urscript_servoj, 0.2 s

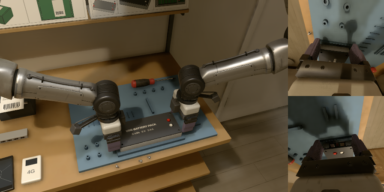R joints -30 29 -63 105 -15 -67 -19, -34 -110 57, 0 1 -100, -100 -1 0, 82. L joints -5 38 -96 106 -9 -69 8, -37 144 57, 0 -2 -100, 100 1 0, 82. Torso joints 609. Base. Camera -503 213 688, 67 -25 -69, -31 -95 4
servoj([-0.5170, 0.4981, -1.0968, 1.8264, -0.2702, -1.1683, -0.3283]) # right
rq_move(33) # right
servoj([-0.0886, 0.6549, -1.6722, 1.8548, -0.1615, -1.1975, 0.1464]) # left
rq_move(31) # left
set_torso([0.609])
set_base([0.000, 0.000, 0.0000])

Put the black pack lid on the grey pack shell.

servoj([-0.5146, 0.4923, -1.0975, 1.8201, -0.2668, -1.1560, -0.3266]) # right
servoj([-0.0890, 0.6511, -1.6693, 1.8527, -0.1620, -1.1867, 0.1512]) # left
set_base([0.000, 0.000, 0.0002])
